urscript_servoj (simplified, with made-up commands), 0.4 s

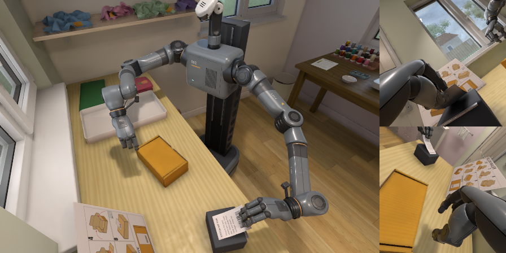R joints 73 39 -54 86 85 -66 -6, 650 12 160, 0 0 -100, 45 89 0, 21, tips 17 20 123, 26 72 125, 6 44 75, -13 40 66. L joints 18 69 -25 48 -3 69 71, 602 522 125, 61 -51 -60, -46 39 -80, 0, tips 17 -41 123, 24 -54 124, 6 -52 125, -13 -50 120. Torso joints 565. Base. Camera 914 561 783, -55 -47 -69, -64 77 -2
right: servoj([1.2800, 0.6889, -0.9432, 1.4933, 1.4766, -1.1518, -0.1134])
right: rq_move(199)
right: set_thumb([0.017, 0.020, 0.123])
right: set_index([0.026, 0.072, 0.125])
right: set_middle([0.006, 0.044, 0.075])
right: set_ring([-0.013, 0.040, 0.066])
left: servoj([0.3192, 1.2009, -0.4387, 0.8298, -0.0601, 1.2039, 1.2399])
left: rq_move(255)
left: set_thumb([0.017, -0.041, 0.123])
left: set_index([0.024, -0.054, 0.124])
left: set_middle([0.006, -0.052, 0.125])
left: set_ring([-0.013, -0.050, 0.120])
set_torso([0.565])
set_base([0.000, 0.000, 0.0000])

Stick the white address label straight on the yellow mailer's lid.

right: servoj([1.2796, 0.6895, -0.9429, 1.4942, 1.4766, -1.1516, -0.1132])
right: set_ring([-0.013, 0.040, 0.067])
left: servoj([0.3179, 1.2094, -0.4328, 0.8479, -0.0604, 1.1904, 1.2494])
left: set_thumb([0.019, -0.055, 0.118])
left: set_index([0.024, -0.048, 0.122])
left: set_middle([0.006, -0.047, 0.122])
left: set_ring([-0.013, -0.049, 0.119])
set_base([0.000, 0.000, 0.0002])
